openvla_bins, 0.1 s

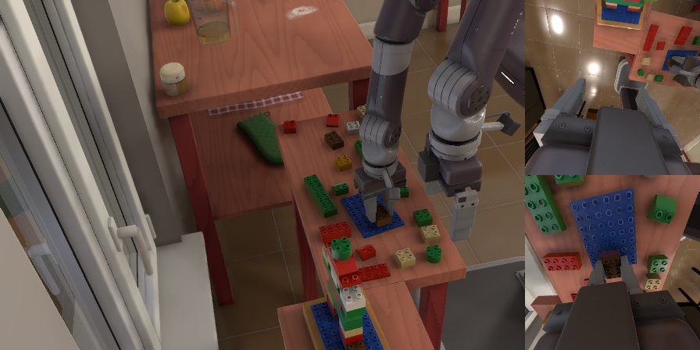R 250 78 1326, 12 74 66, 94 -30 16, 30. L 285 52 957, 12 74 66, -15 -64 75, 94. Base. Camera 1759, -12 -75 -65

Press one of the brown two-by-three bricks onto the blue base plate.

128 128 128 128 128 128 0 128 128 128 128 128 128 255 128 128 128
